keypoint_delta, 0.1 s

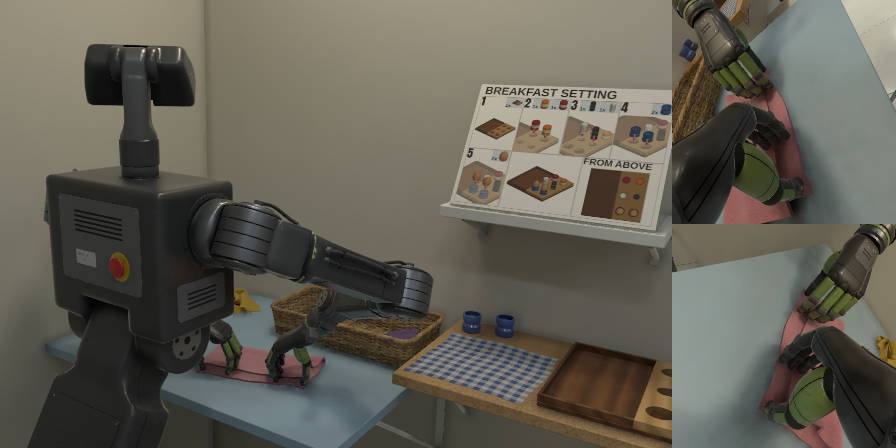R -91 691 1388, 2 100 10, -96 -1 29, 49, tips 14 15 124, 21 79 125, 4 79 125, -13 80 122, -28 82 109. L -269 690 1438, 4 100 7, -97 2 23, 50, tips 15 -14 124, 21 -79 126, 3 -79 125, -12 -80 121, -27 -82 109. Base. Camera 707, 1 23 97, 100 -2 0

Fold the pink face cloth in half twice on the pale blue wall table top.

R501502500493501501505500497t500505500i500496500m500495500r500495500l500494500 L499503500506500499494500502t501495500i500505500m500505500r500505500l500504500 B500500500
